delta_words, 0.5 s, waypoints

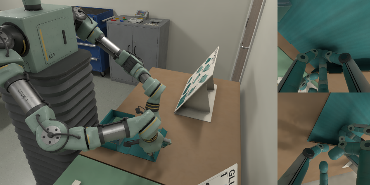R 65 651 598, 16 91 38, 34 -41 85, 14, tips 0 6 144, 17 9 108, -17 10 109. L 41 672 669, -13 94 -32, 35 35 87, 0, tips 0 3 145, 5 -5 146, -5 -6 146. Base. Camera 688, 0 53 85, 100 -1 0

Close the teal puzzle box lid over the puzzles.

R left 8 down 7 away 3 tipnear 2 tipleft 1 close 3t500495503i500500501m500500500 L left 2 down 13 away 1 tipaway 1 open 40t500475482i468521469m532520470 B500500500
